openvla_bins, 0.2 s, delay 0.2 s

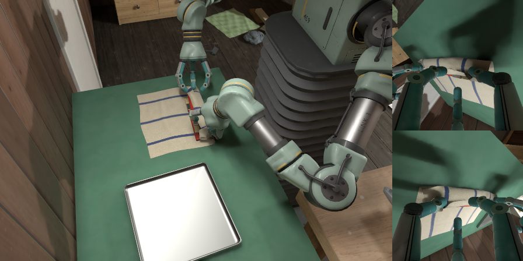R -8 -147 1050, 3 96 29, 5 29 -96, 48, tips 0 -32 147, 28 16 146, -27 16 147. L 33 -31 946, -25 18 95, 38 92 -7, 48, tips 0 32 147, 28 -16 147, -28 -16 146. Base. Camera 753, 0 -65 -76

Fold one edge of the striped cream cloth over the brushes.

121 130 122 128 128 128 86 128 128 128 128 128 128 128 128 128 119 126 126 128 128 128 86 128 128 128 128 128 128 128 128 128 128 128 128
